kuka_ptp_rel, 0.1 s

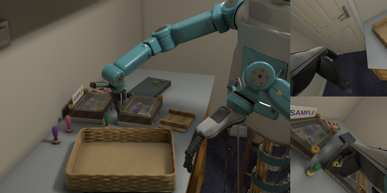R joints 59 47 -73 69 53 -105 150, 440 -466 864, 0 0 -100, -62 -78 0, 16, tips 16 32 124, 24 62 125, 6 63 125. L joints 45 43 -32 123 37 -98 45, 479 233 1056, 0 0 -100, -100 0 0, 96, tips 15 12 123, 21 -106 124, 4 -106 125. Torso joints 375. Base. Camera 917 809 1547, -39 -82 -42, -90 43 -1

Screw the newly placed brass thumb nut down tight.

R: PTP_REL {A1 -0.10, A2 -0.02, A3 0.38, A4 -0.05, A5 0.15, A6 0.06, A7 0.65}
R: GRIP(2.7)
R: SET_thumb({thumb_x -1.0, thumb_y -10.0, thumb_z 3.0})
R: SET_index({index_x 1.0, index_y 7.0, index_z 2.0})
R: SET_middle({middle_x 0.0, middle_y 4.0, middle_z 2.0})
